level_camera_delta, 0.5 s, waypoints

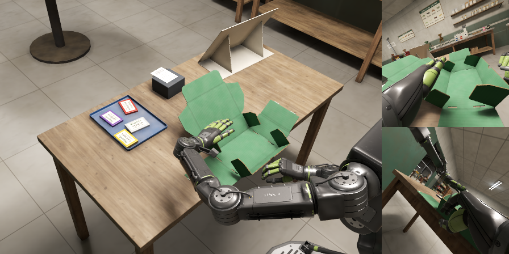R 344 1091 879, -71 69 15, -68 -73 13, 15, tips 15 32 125, 23 62 125, 6 62 125, -10 40 66, -21 39 60. L 169 1025 976, 50 83 23, -37 45 -81, 30, tips 57 -104 74, 27 -144 97, 4 -153 102, -17 -144 98, -40 -123 85. Base. Camera 1921, 3 69 72, 100 -5 0

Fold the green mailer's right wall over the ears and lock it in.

R497494505500500498501t500500500i500500500m500500500r500500500l500500499 L498556503500500500501t501500500i500501501m500500500r500500500l500499499 B500500500
